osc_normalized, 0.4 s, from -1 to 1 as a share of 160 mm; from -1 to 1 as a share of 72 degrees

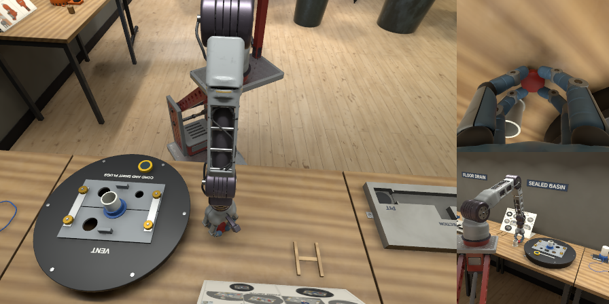R 645 -313 28, 0 0 -100, 8 -100 0, 13, tips 20 -13 145, 18 15 145, -18 15 146, -18 -16 146. Base. Camera 968 -509 836, -55 36 -75, 52 85 3

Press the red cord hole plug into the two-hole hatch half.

[-0.105, -0.092, 0.273, -0.001, -0.001, -0.066, 1.00, 0.001, 0.002, -0.007, 0.000, -0.012, -0.006, 0.000, -0.014, -0.013, 0.000, 0.007, -0.007, 0.000, 0.000, 0.000]
